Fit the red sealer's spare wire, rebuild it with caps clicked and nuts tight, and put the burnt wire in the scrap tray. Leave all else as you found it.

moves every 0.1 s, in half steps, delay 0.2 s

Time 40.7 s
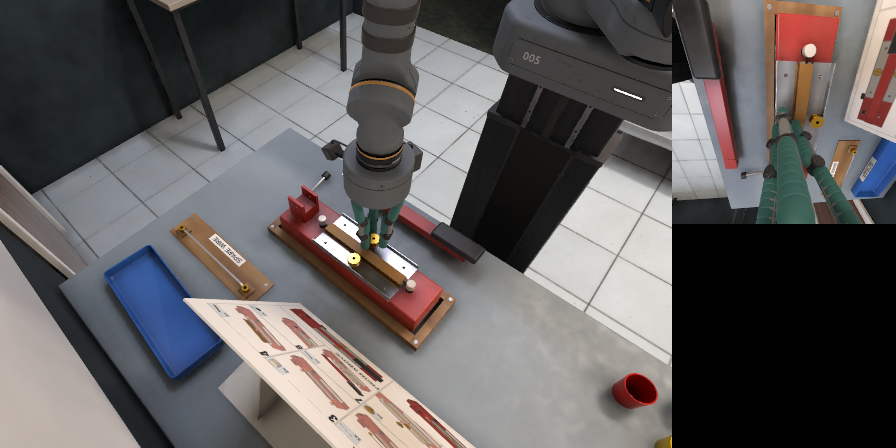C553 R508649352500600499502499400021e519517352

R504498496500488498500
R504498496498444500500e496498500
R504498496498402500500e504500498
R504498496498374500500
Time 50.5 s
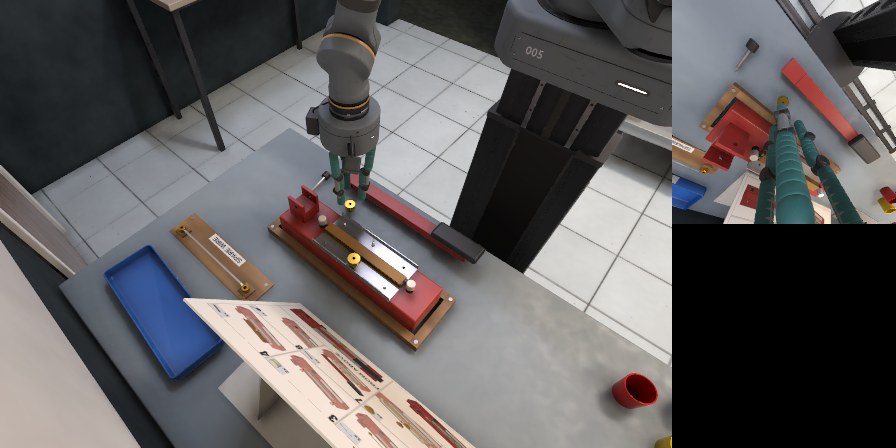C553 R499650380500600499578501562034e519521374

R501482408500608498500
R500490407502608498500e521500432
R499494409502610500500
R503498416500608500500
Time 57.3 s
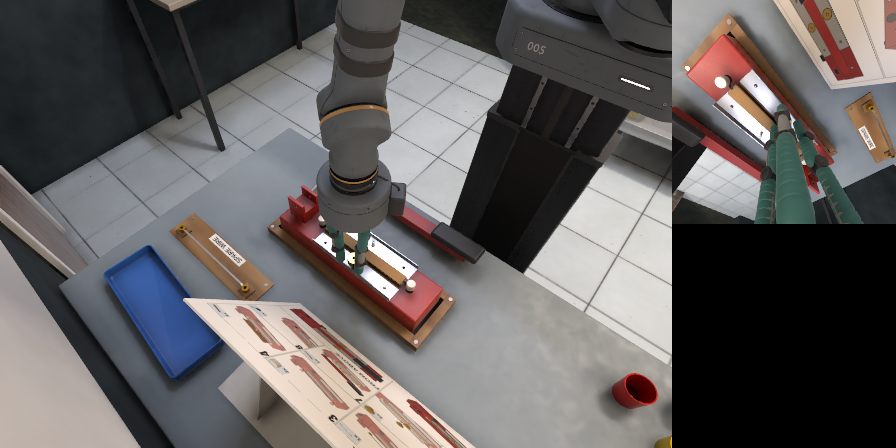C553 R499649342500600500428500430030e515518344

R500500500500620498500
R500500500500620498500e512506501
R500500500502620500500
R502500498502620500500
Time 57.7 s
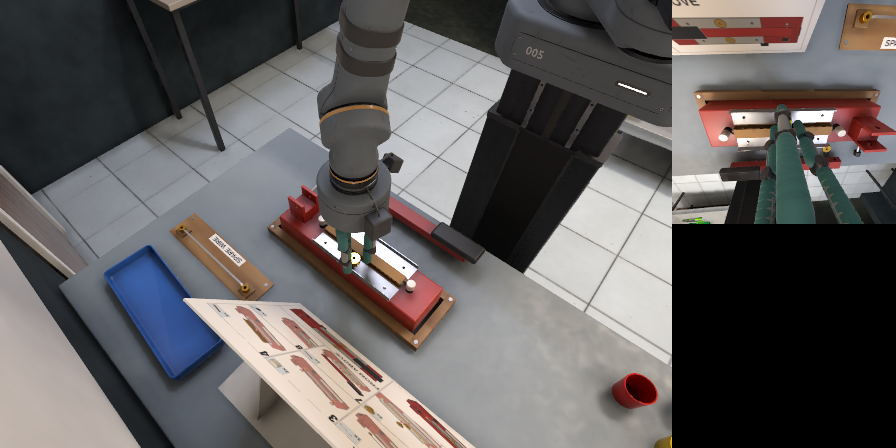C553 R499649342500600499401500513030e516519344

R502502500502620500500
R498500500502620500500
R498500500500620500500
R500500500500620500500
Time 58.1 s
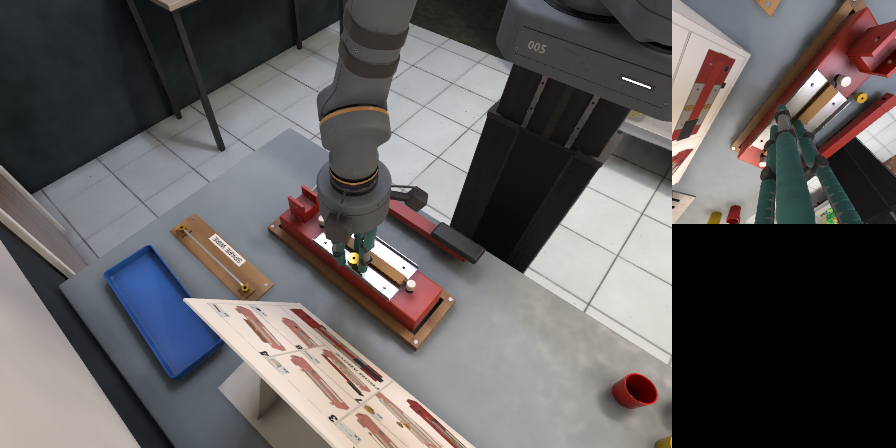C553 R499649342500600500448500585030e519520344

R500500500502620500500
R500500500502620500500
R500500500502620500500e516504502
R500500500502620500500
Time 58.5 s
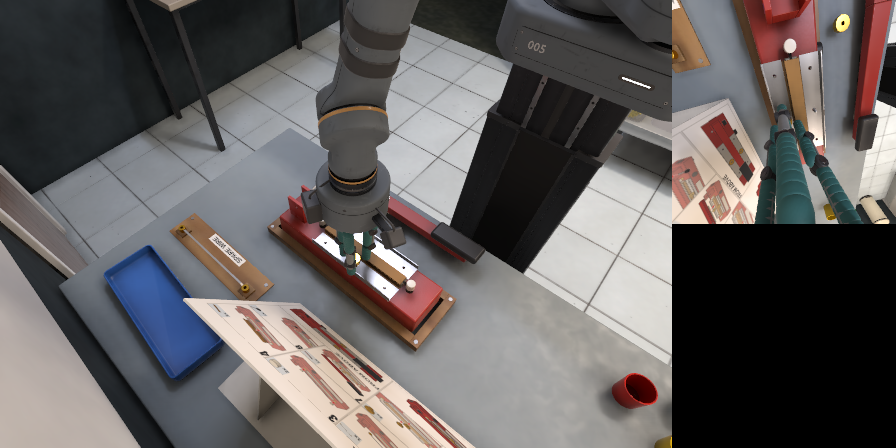C553 R499649342500600500534500594030e520520345

R500498500502620500500
R498498500502620502500
R502502500500622500500
R502502500500618500482
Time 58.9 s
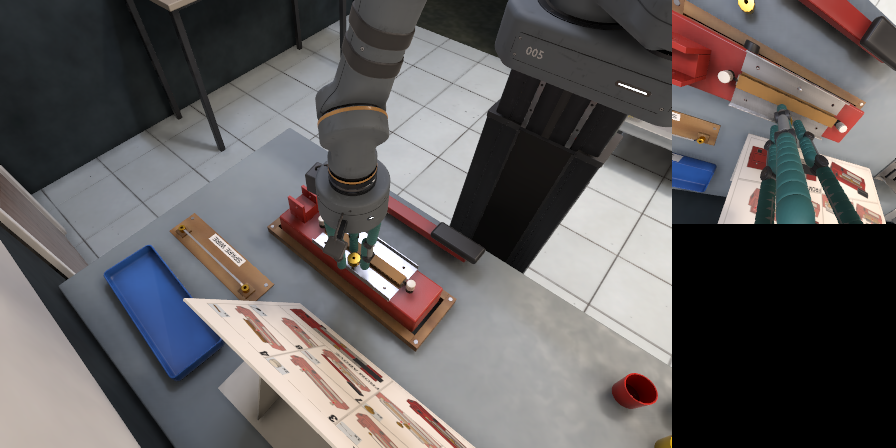C553 R499649342500600500595500532030e522521345

R500500500502580500500
R498500498502532500500
hold
hold
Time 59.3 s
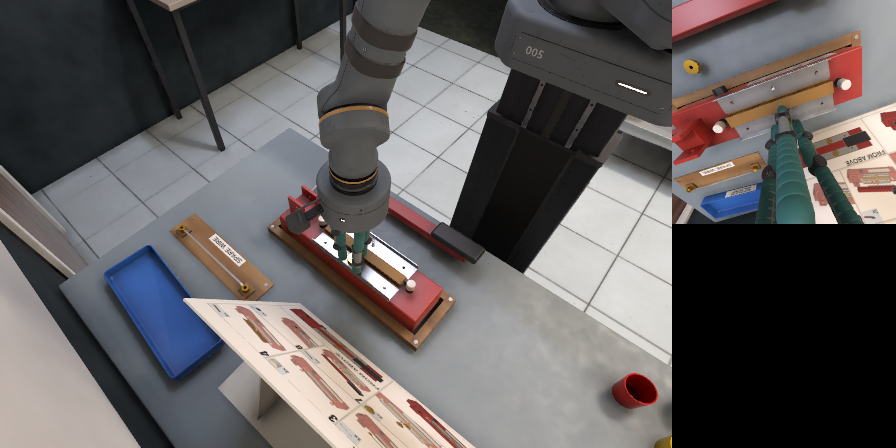C553 R499649342500600500593500464022e523522345

hold
hold
hold
R500500500500496500500
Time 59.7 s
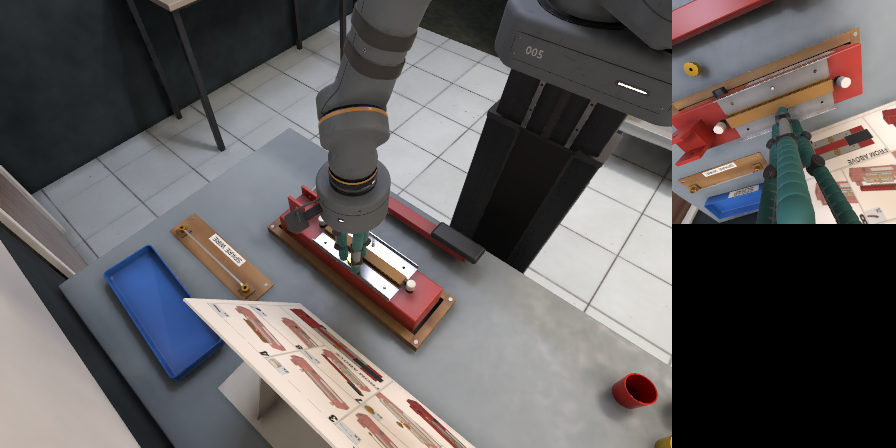C553 R499649342500600500593500463021e523522345

R500500500498460500500
R500500500498412500500
R500500500498386500500
R500500500498380500500
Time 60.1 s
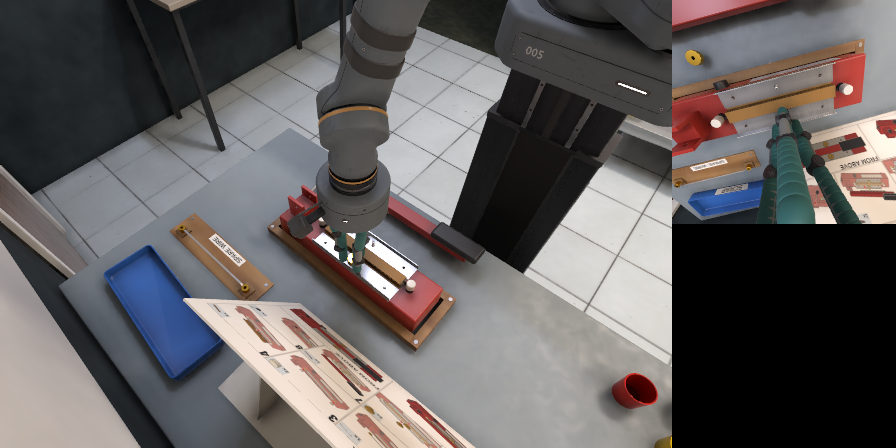C553 R499649342500600500599500484020e523521345

R500500500498380500500e498498500
R500500500498380500500
R500500500498380500500
R500500500498380500500
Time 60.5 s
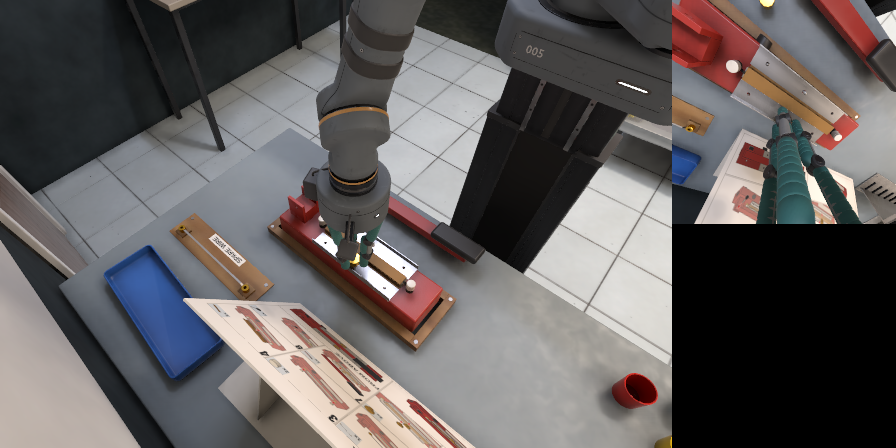C553 R499649342500600500575500566020e522521345

R500500500498380500500
R500500500498380500500
R498500500498380500500e494498501
R498500500498380500500
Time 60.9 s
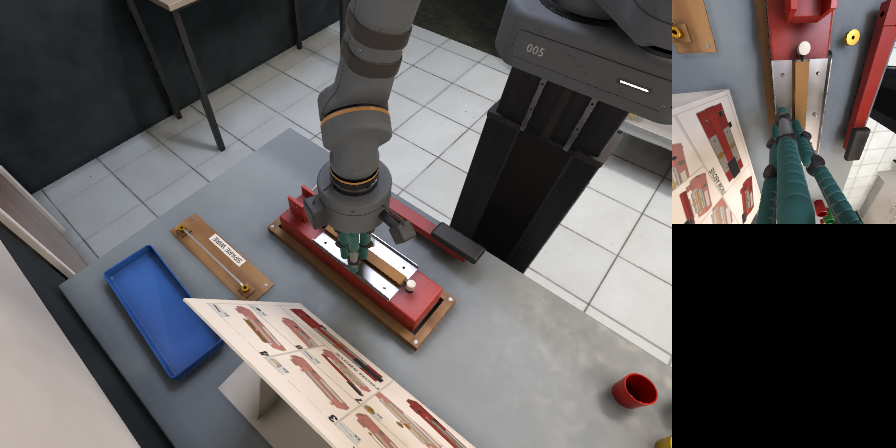C553 R499649342500600500495500600020e520520344

R498500500500378500500
R498500500500378500500
R498500500498380500500
R498500500498380500500e496498502
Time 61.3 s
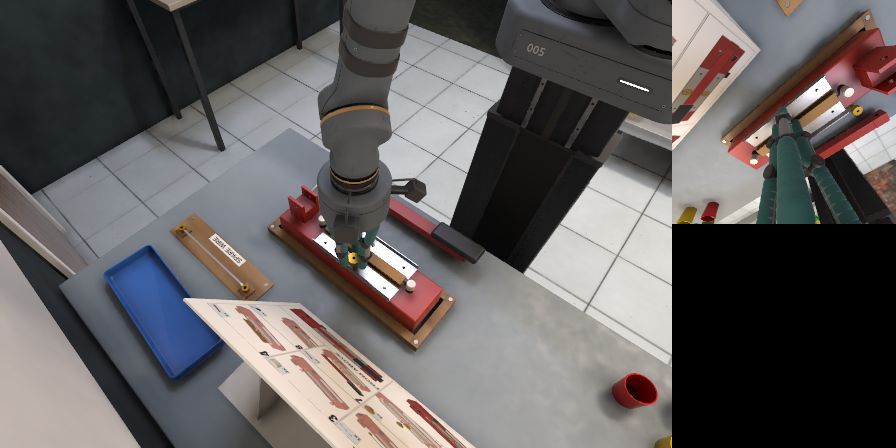C553 R499649342500600500413500549020e517519344

R498500498500380500500
R498500498500378502500
R498500498498378500500
R498500498498380500500e496498500
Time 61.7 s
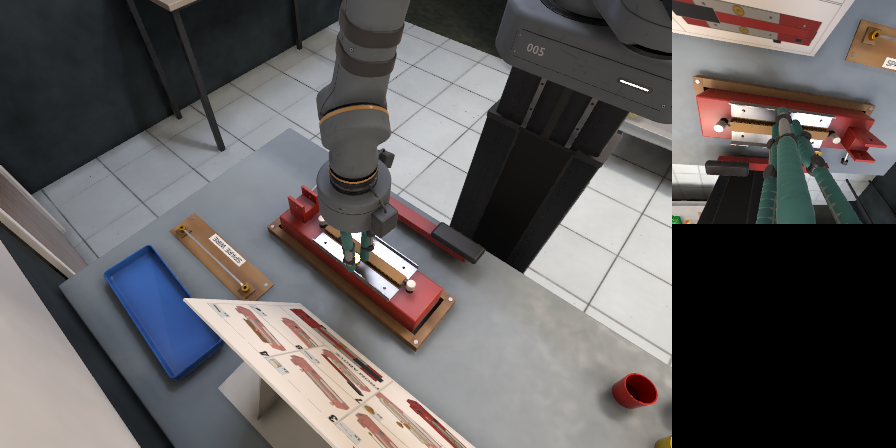C553 R499649342500600500404500473020e516519344

R498500498498380500500
R498500498498382502500
R500500498498420502500
R500500498500466500500
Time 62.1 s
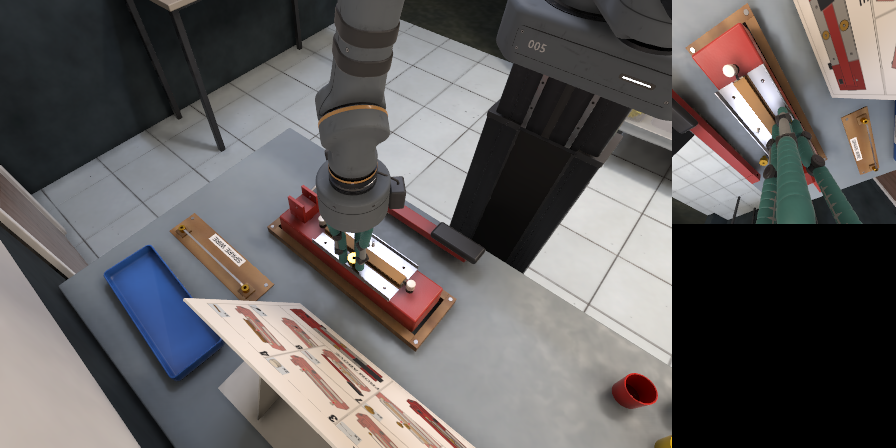C553 R499649342500600500461500408020e515518344

hold
hold
R500500498500502500510
R500500498500502500509
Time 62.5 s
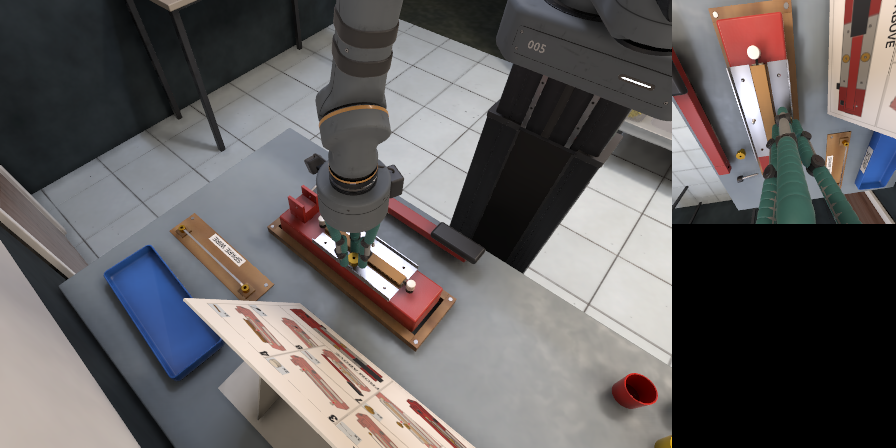C553 R499649342500600500485500401020e514518344

hold
hold
R500500500500504500500
R500500500500540500500
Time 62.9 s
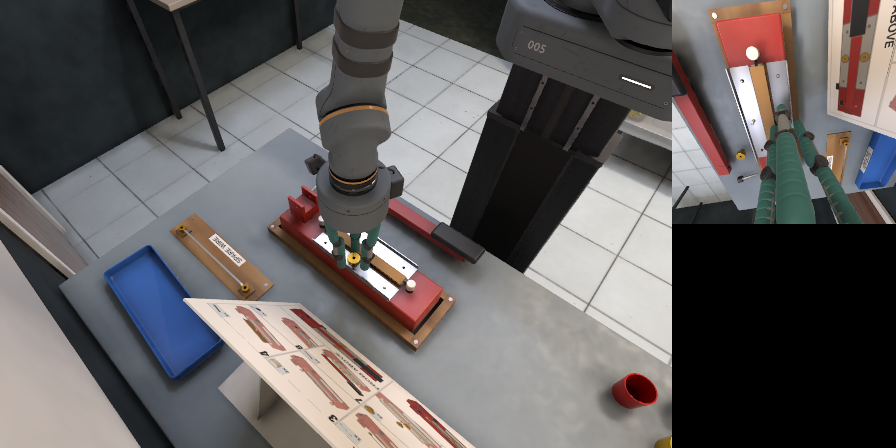C553 R499649341500600500485500401030e514518344

R500500500500588500500
R500500500500614500500
R502500502502620500500e510502501
R500500502502620500500
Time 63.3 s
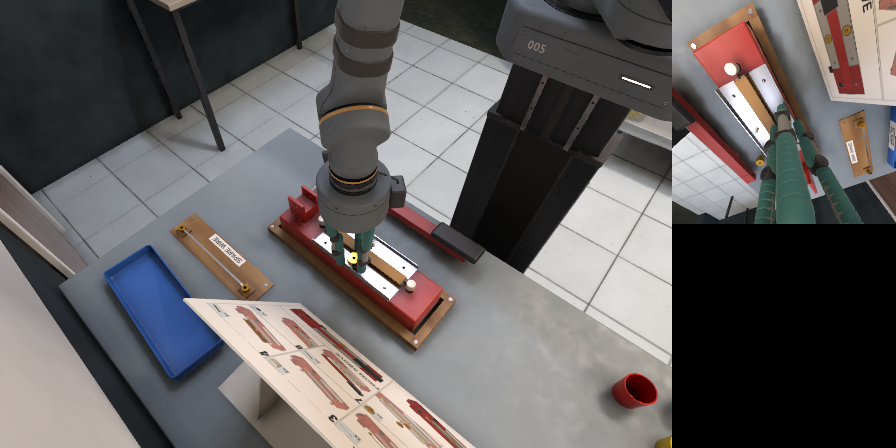C553 R499649341500600499445500416030e514518344

R500500500500620500500
R500500500500620500500
R500502500502622498500
R498500500502620500500
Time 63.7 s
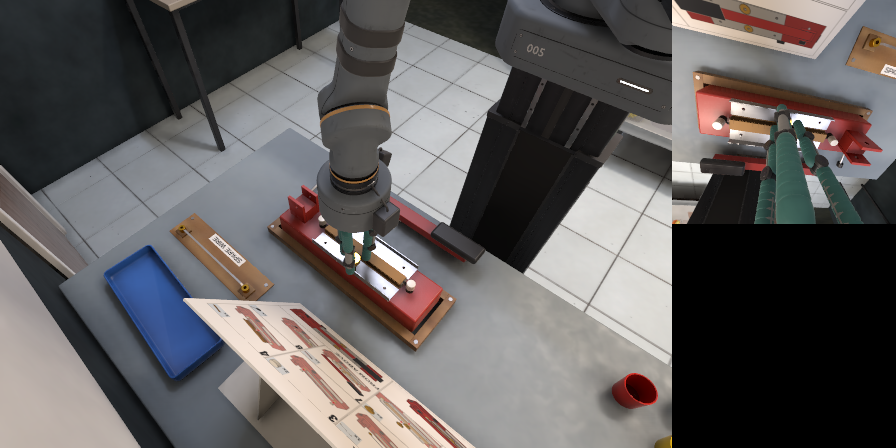C553 R499649342500600499400500490030e516519344

R500500498500620500500
R502500500500620500500e514504503
R500500500500620500500
R500500500502620500500
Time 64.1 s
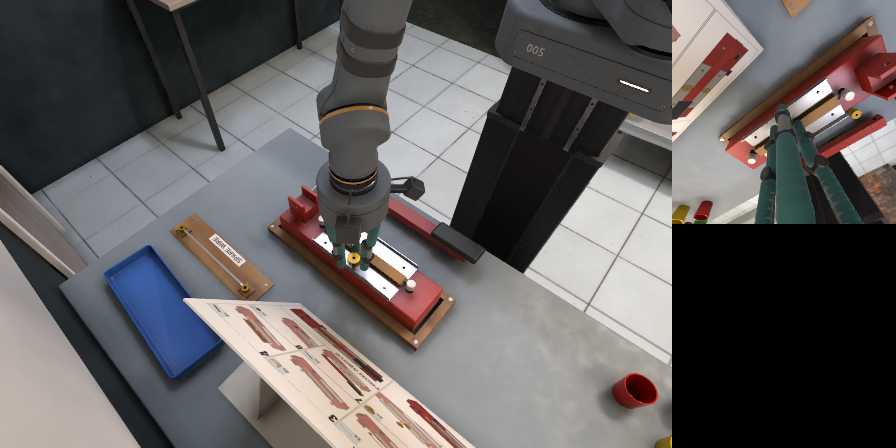C553 R499649342500600500430500572030e517519344

R500500500502620500500
R500500500502620500500
R500500500500620500500
R500500500500620500500
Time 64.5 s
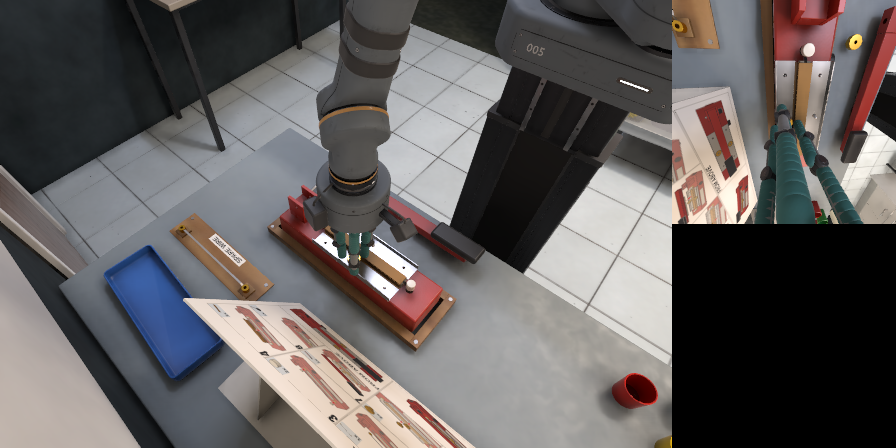C553 R499649342500600500512500599030e519520345

R500500500502620500500
R500500500502620500500
R500500500502622500500
R500500500500620500500e516506502
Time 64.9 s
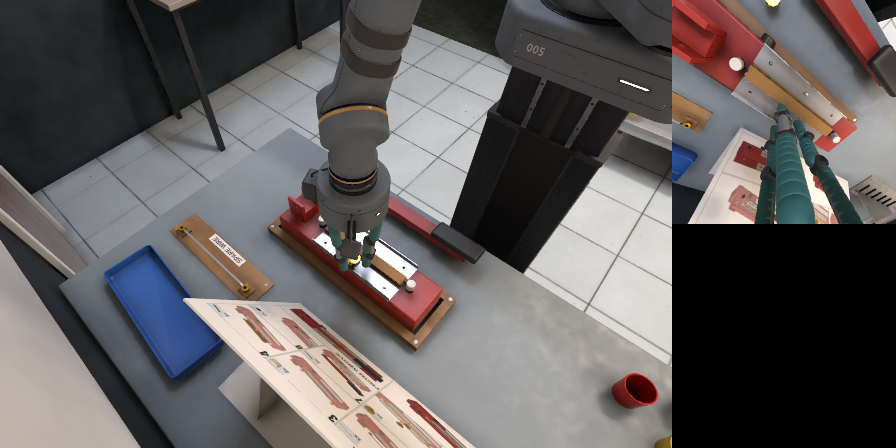C553 R499649342500600500585500552030e520520345

R500500500500616500482
R502500500502580500500
R500500500502534500500
hold
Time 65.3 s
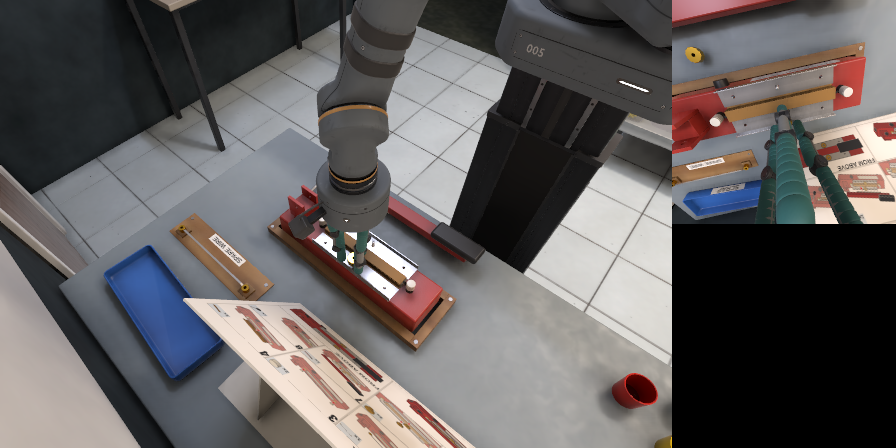C553 R499649342500600499595499470025e523522345

hold
hold
R500500498500496500500
R500500498500458500500
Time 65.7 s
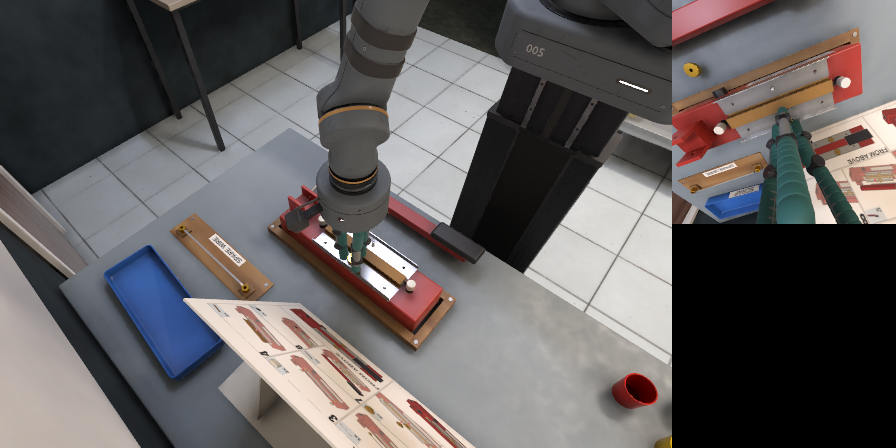C553 R499649342500600500593500463021e523521345

R500500498498412500500
R500500498498386500500
R500500498498380500500
R500500498498380500500
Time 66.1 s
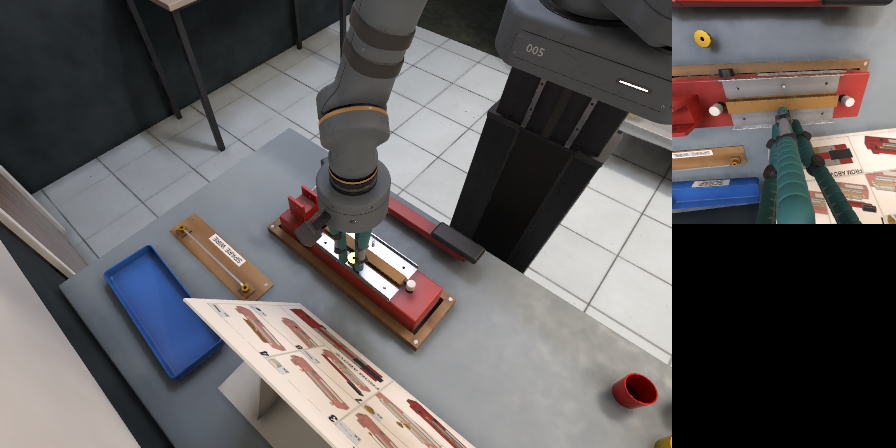C553 R499649342500600500600500505020e522521345

R500500498498380500500
R500500500498380500500
R500500500496380500500
R500500500498380498500
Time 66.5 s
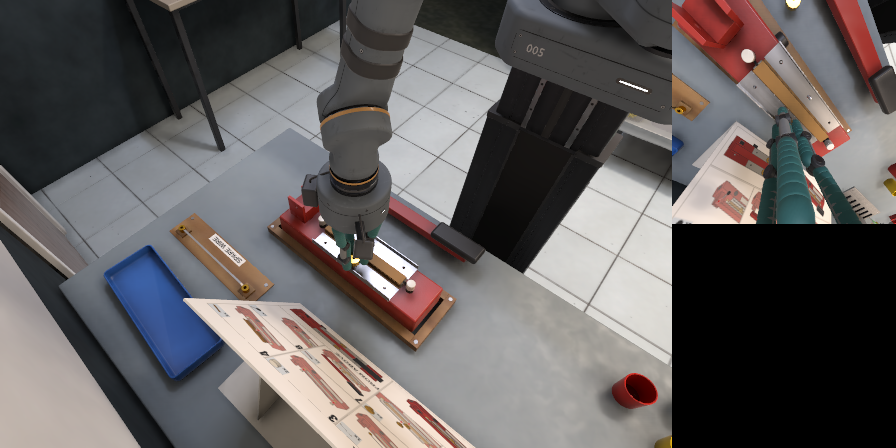C553 R499649342499600501558500581020e520520344

R500500500500380498500
R500500500500380500500
R500500500498380500500
R500500500498380498500e510506501
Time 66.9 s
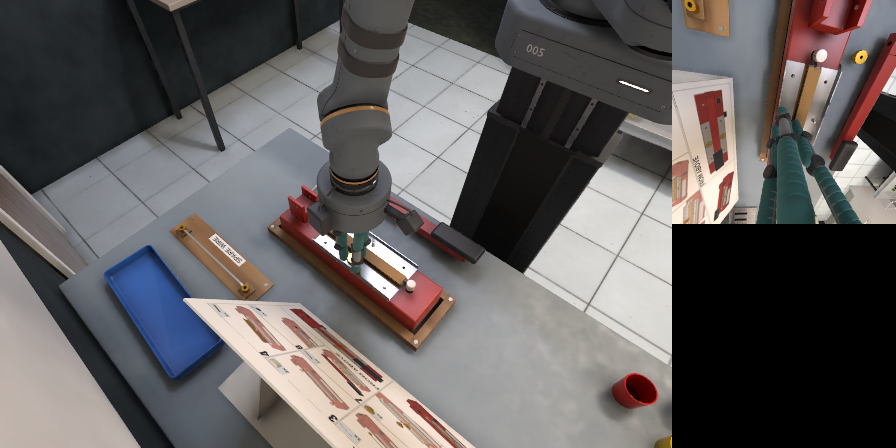C553 R499649342499600500473500596020e518519344

R500500500500378500500
R500500500500378502500
R500500500498380500500
R498500500498380500500
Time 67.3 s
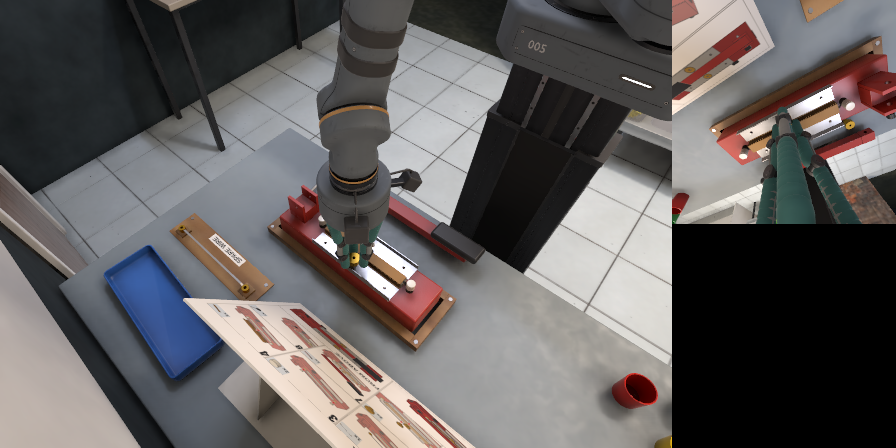C553 R499649342500600500408500539020e518519344

R498500500500380500500
R498500500500378500500e496500498
R498500500500378500500
R498500500498380502500e492498501
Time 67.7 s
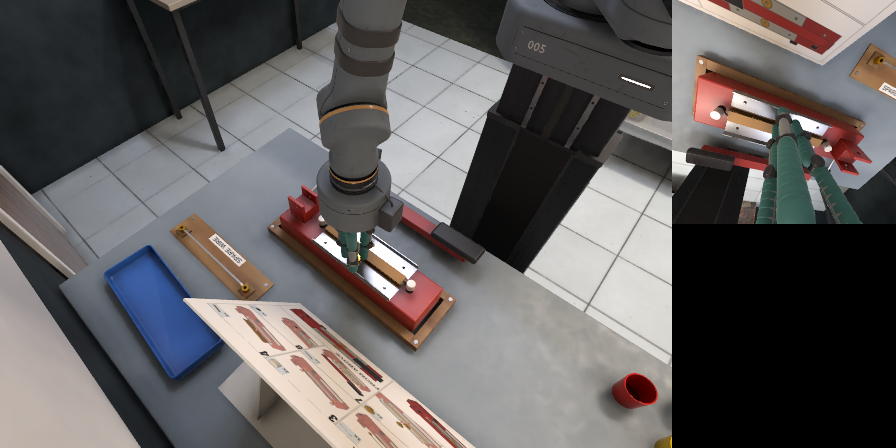C553 R499649342500600500412500452020e515518344

R498500500498384500500
R498500498500420500500
R500500498500466500500
hold
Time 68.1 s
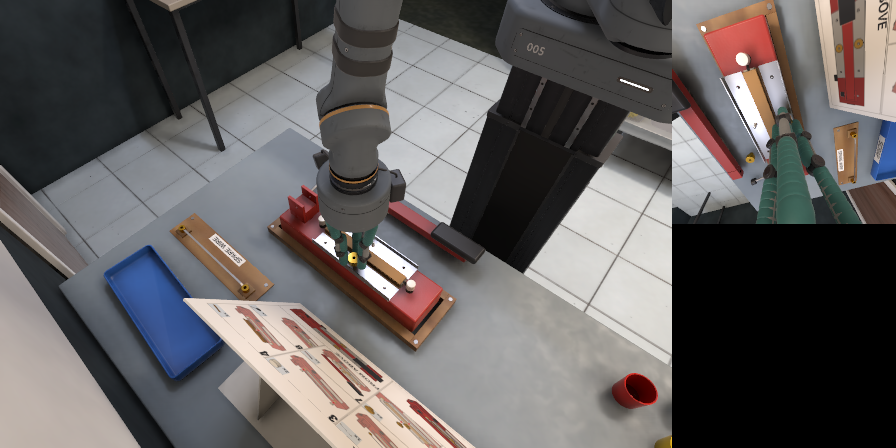C553 R499649342500600500478500402020e514518344

hold
R500500498500502500510
R500500498500502500509
hold
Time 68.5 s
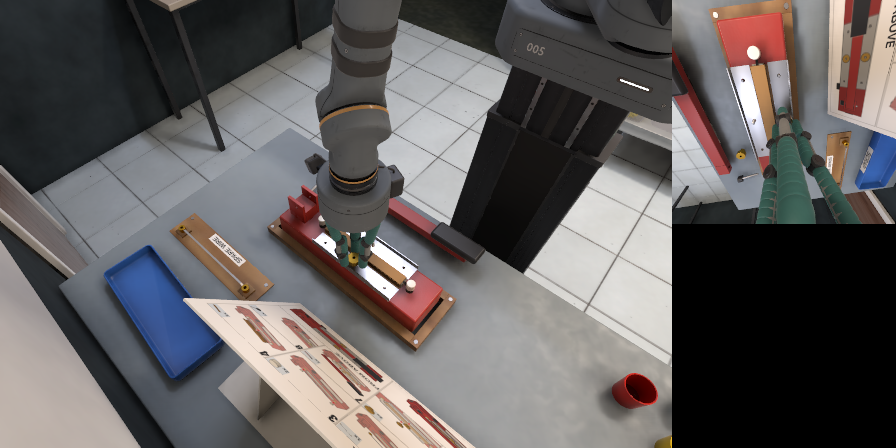C553 R499649342500600500485500401022e513518344

hold
R500500502500504500500
R500500502500540500500
R500500500500584500500
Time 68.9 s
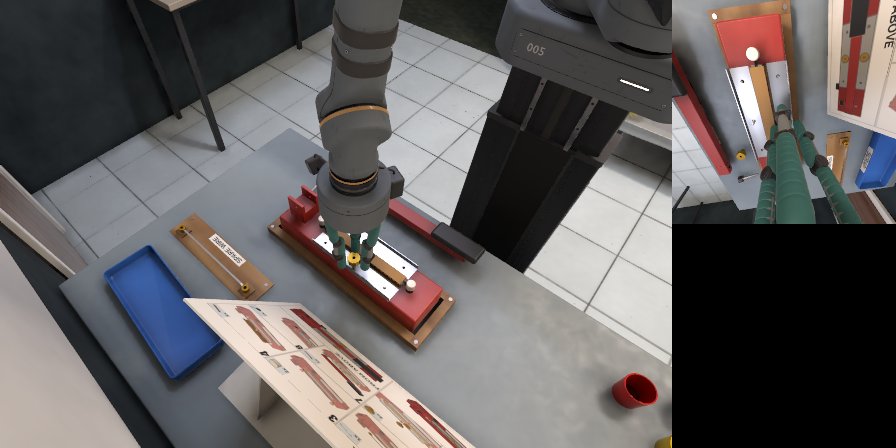C553 R499649342500600500484500401030e513518344

R500502500500610500500
R500500500502616500500
R500500500502618500500
R500500500500618500500e518504504
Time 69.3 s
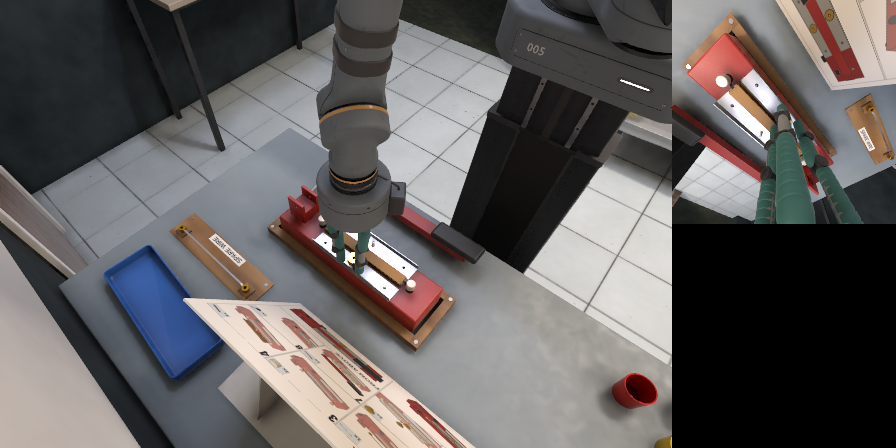C553 R499649342500600500429500429030e514518344

R500500500500618500500
R502500500502616500500
R500500500502618500500
R498500500500618500500
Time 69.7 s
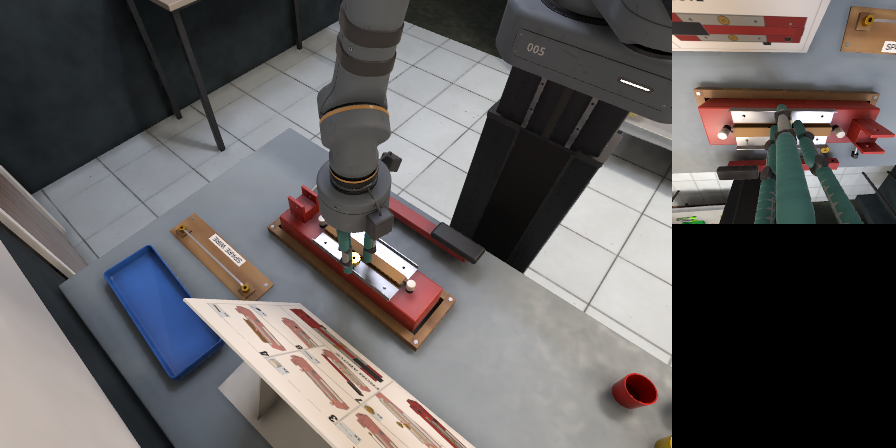C553 R499649342500600500400500509030e516519345

R500500500500618500500
R502500500502616500500
R500500500502616500500
R498500500500618500500e516506504
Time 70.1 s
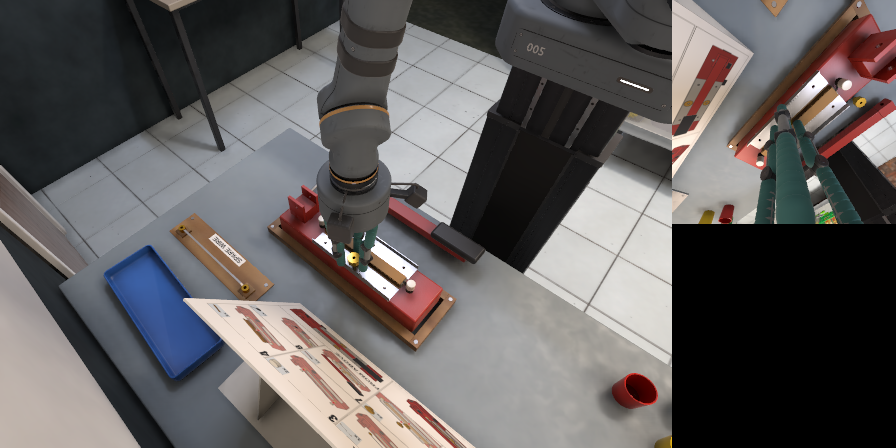C553 R499649342500600500443500582030e517519345

R500502500500618500500
R502500500500616500500
R500500500502618500500
R498500500502618500500
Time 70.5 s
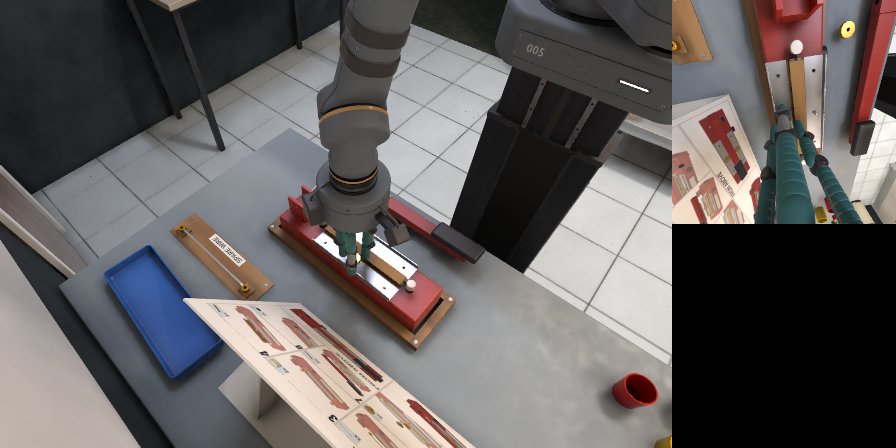C553 R499649342500600499537501593030e520520345

R500500500502616500500
R500500500500616500500
R500500500500618500500e512504501
R500500500502616500482
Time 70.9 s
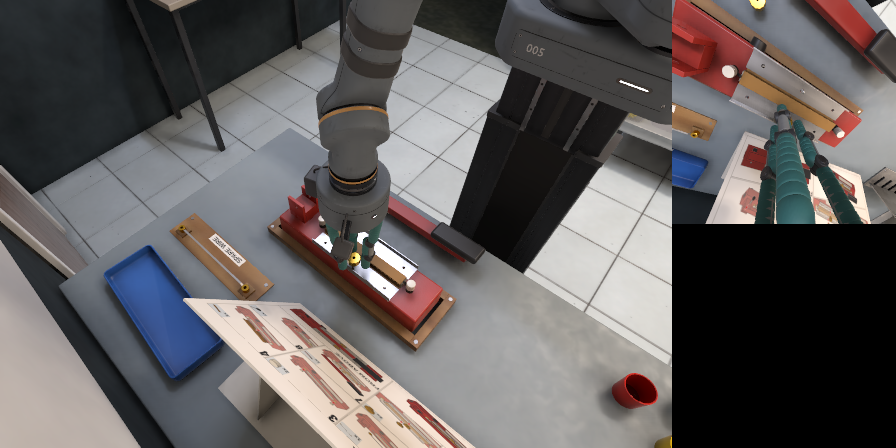C553 R499649342500600500591500542030e521521345

R500500500502578500500
R500502500500532500500
hold
R500500498
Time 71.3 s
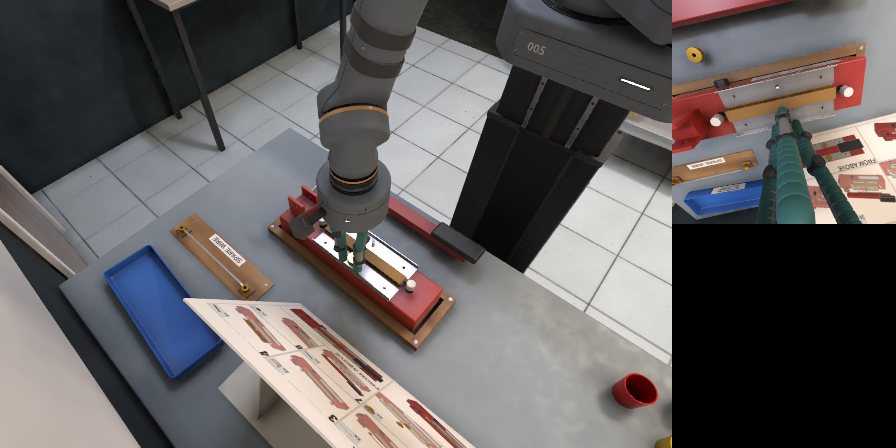C553 R499649342500600500597500475022e522521345

hold
R500500498500496500500
R500500498500460500500
R500500498500414500500
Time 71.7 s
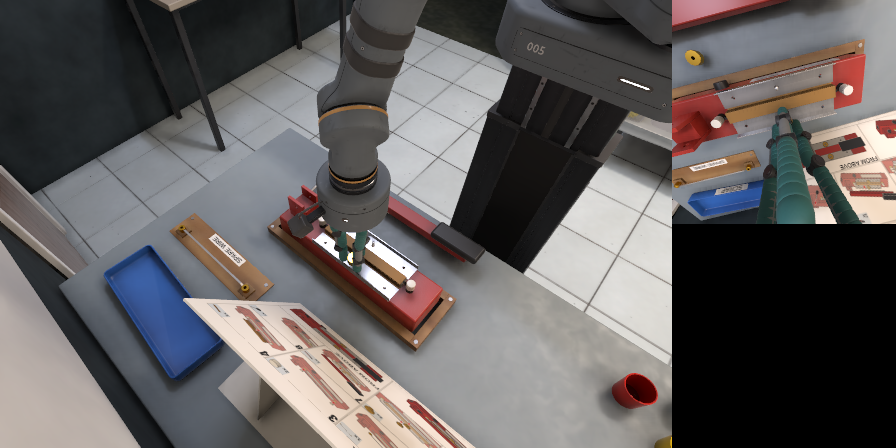C553 R499649342500600499597500475020e522521345

R500500498500388500500
R500500498498382500500e498498500
R500500500498382500500
R500500500498382500500
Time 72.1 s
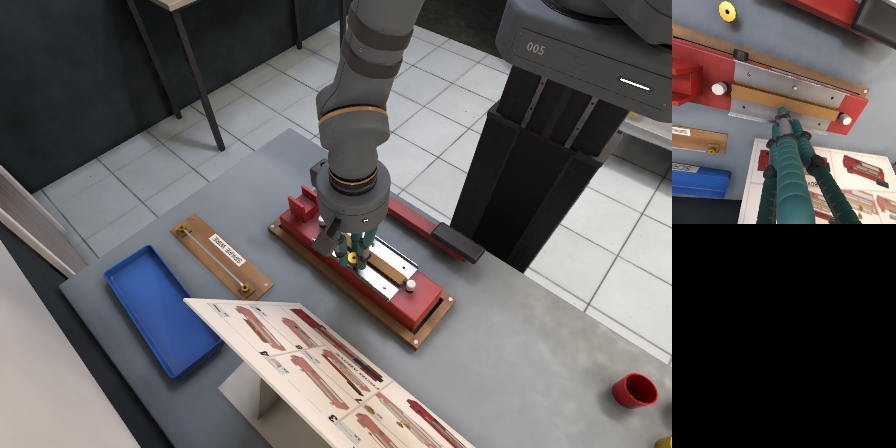C553 R499649342500600500593500537020e521521345

R500500500498382500500
R502500500498382500500
R502500500498382500500
R500500500498382498500
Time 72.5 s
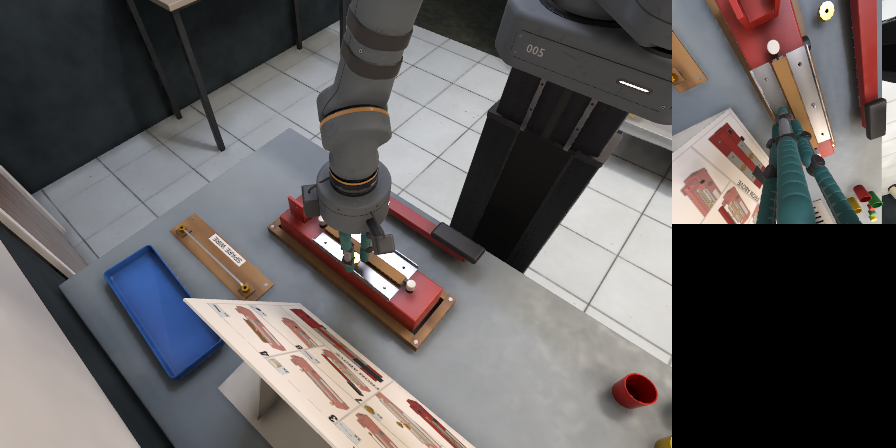C553 R499649342500600500531500595020e520520344

R500500500498382498500e494498501
R500500500498384500500
R500500500500384500500
R500500500500382500500
